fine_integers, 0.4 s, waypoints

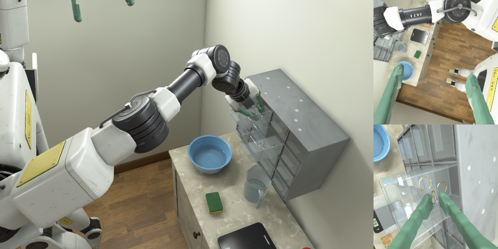R 802 -122 535, 59 0 -81, 81 0 59, 13. L 361 14 928, 14 -41 -90, -99 -14 -9, 124. Camera 306 -729 1248, 24 65 -72, 94 -35 0
80235,-12210,53547,18580,18616,6037,1300,36108,1447,92838,21399,-18998,5668,12400

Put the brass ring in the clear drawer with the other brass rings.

75702,-12239,58159,18473,18863,6089,2117,36029,1382,92847,21404,-19005,5668,12400
